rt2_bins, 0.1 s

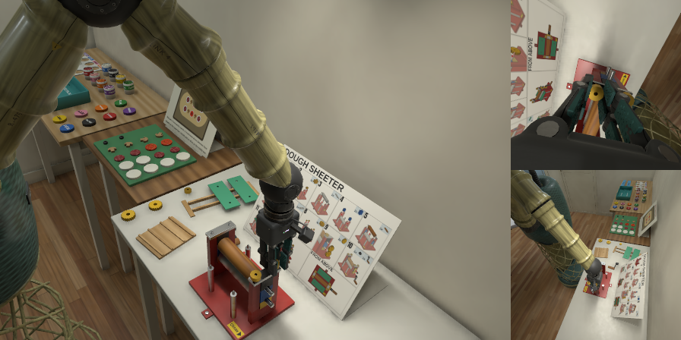R 681 -317 193, 0 0 -100, -97 -23 0, 21. Base. Camera 342 -882 913, 36 73 -58, 91 -42 3

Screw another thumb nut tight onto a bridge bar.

0 128 128 128 128 128 149 219 128 128 128
